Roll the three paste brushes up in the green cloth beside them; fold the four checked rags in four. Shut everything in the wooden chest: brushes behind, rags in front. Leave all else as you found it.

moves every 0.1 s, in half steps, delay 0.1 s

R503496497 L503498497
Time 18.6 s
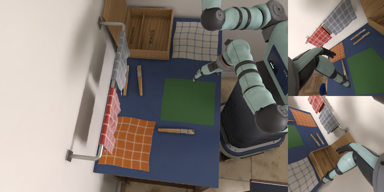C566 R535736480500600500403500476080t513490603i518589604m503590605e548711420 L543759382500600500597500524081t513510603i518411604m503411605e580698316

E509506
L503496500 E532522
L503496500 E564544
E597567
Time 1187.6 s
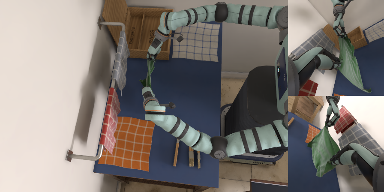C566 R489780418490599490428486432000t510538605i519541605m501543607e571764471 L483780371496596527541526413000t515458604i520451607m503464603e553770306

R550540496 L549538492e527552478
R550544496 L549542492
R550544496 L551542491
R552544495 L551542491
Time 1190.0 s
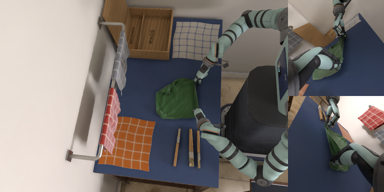C566 R546832411490599491428486432000t510538605i519541605m501543607e615801486 L541832364497596527541526413000t515458604i520451607m503464603e604811285

R508504499
hold
hold
hold
R506498499500502502500 L506498497500500502500
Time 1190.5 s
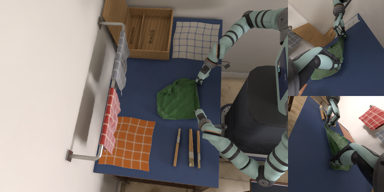C566 R547833411490599491428487432000t510538605i519541605m501543607e616802486 L541833364497596527541526413000t515458604i520451607m503464603e605811285

R510500499502504502500 L510498497501500504500
R514500498506506503500 L514500496499498508500
R518500498509508505500 L519500493500498512500
R522502497511508505500 L523500493502498514500
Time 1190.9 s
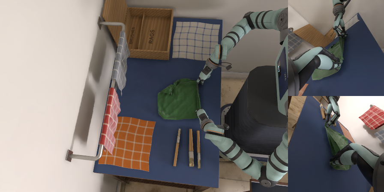C566 R550834411488599495426488434000t510538605i519541605m501543607e619804484 L544833363491596527541528413000t515458604i520451607m503464603e610812285

R524502499513508504500 L523502493500496514500
R522500499511508505500 L523502493500496514500
R520502499508508503500 L521502493500496512500
R514500500508508503500 L515500494499498508500
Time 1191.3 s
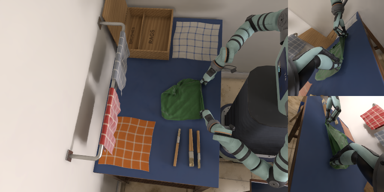C566 R554835410486599503423490437000t510538605i519541605m501543607e622807482 L548834363481594527540533415000t515458604i521451607m503464604e619813284

R508498501 L510498497501500506500
R506498501502504502500 L505500495
hold
hold
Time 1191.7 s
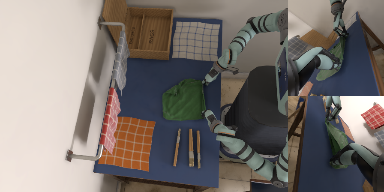C566 R555835410485599505422491438000t510538605i519541605m501543607e623808480 L550834362478593528539535415000t515458604i521451607m503464604e622814284

R501498504
L502498498498498500500
R503496506t504513495i498492496m502494496 L503498496t499493497i496516494m500498500
R505496507t503500499i499502499m502502498 L505496491t499505500i497504498m500490501
R507496509t503489500i498512500m501511499 L505494489t498516501i498496498m500485502
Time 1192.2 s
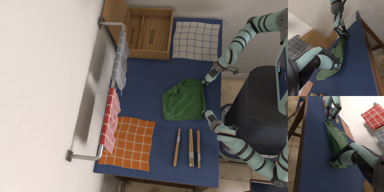C566 R556834410485599505422491438000t510538605i520541605m502546607e623808481 L550834362478594528540534415000t514457603i519449608m503462603e622814284

R507494509t503485500i499514501m501510499 L505494489t499518501i499496498m500486501
R505494505t504484500i499514500m501507498 L505494489t497520501i499496497m500484502
R506494503t501492500i499507500m501503499 L505496491t499509500i499497499m500492500
R506494503t500498500i499501500 L505496493t500503500m500497501
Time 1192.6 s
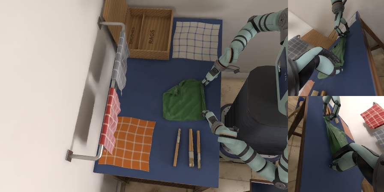C566 R557834412485599505421491439020t513523605i518556605m504556605e625807482 L551833360478594527540534415020t513477604i518445605m503445605e623813283

R506496503i500499500m500499500 L505494493
R504496503
hold
R502498500
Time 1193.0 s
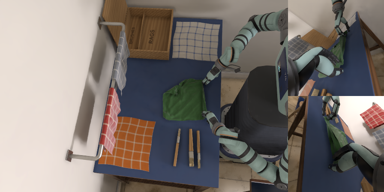C566 R557833413485599505421491439018t513524605i518555605m504555605e625807483 L551833359478594527540534415019t513477604i517445605m503445606e624812282

hold
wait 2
R502490502 L501490496
R504482503 L503484492
R506472503 L504476487
